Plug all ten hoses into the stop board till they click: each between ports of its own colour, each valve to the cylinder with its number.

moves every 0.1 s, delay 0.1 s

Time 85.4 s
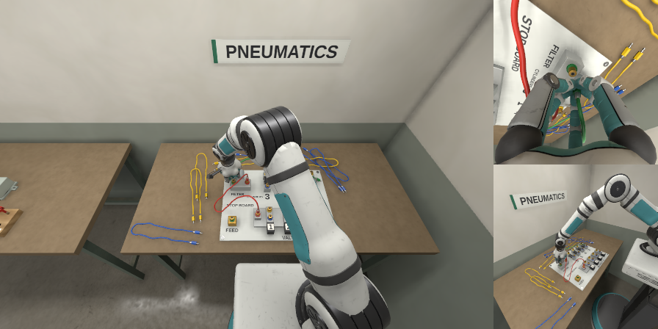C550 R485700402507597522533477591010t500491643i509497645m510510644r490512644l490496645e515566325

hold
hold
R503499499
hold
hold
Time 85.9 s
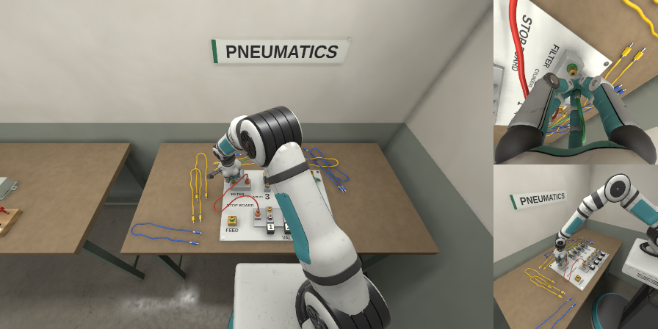C550 R486700402507597522533477591010t500491643i509497645m510510644r490512644l490496645e516566325

hold
hold
hold
R500502498499500500500t500509495i479507485m487486489r512486489l520507487
R500505498497500501500t500515490i471510476m482479480r517478481l528509478
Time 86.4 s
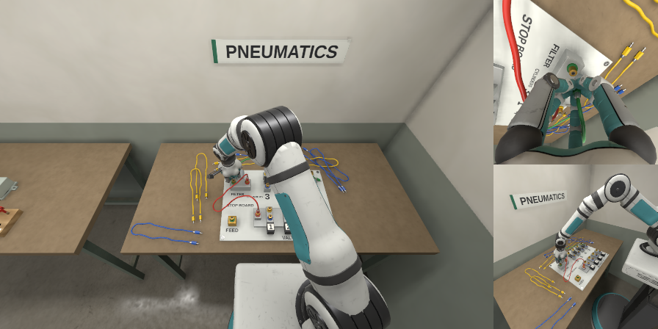C550 R486700402507597522533477592010t500491643i509497645m510510644r490512644l490496645e516566325

R501507499t500516489i469510474m481478478r518477479l529510476
R501507500m481477478
R501506499
R501505498t500515489l529509476
R501504499
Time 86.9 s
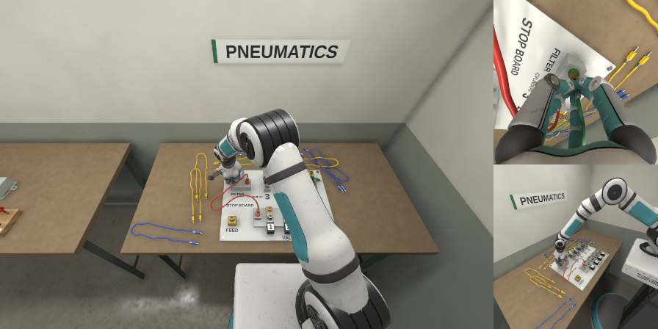C550 R486705401506598519533480592008t500492642i509497645m509509644r490511644l490497645e515569327

R501504499
R501503499
R501504499
Ri469510474
hold
